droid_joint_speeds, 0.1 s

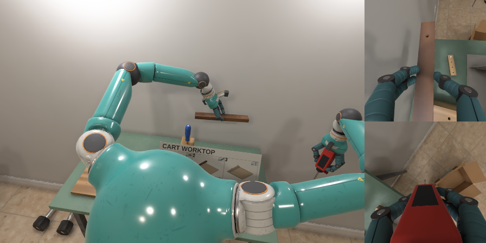R joints 81 87 -66 77 -83 90 -45, 491 -512 219, 2 -3 -100, -59 -81 1, 35, tips 0 -26 145, 12 26 146, -12 27 146. L joints 119 43 -97 84 -71 46 -101, 579 -45 277, 32 -42 -85, -93 -32 -19, 28, tips 0 24 145, 12 -19 147, -12 -24 146. Torso joints 470. Base. Camera -322 -168 886, 76 27 -60, 36 -93 3

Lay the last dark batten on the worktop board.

[0.00, -0.01, 0.00, -0.01, 0.00, 0.00, 0.00, 0.84, 0.000, 0.000, 0.000, 0.000, 0.000, 0.000, 0.000, 0.000, 0.000, -0.01, 0.00, 0.00, -0.01, 0.00, 0.00, -0.01, 0.89, 0.000, 0.000, 0.000, 0.000, 0.000, 0.000, 0.000, 0.000, 0.000, 0.000, -0.041, 0.125, 0.37]
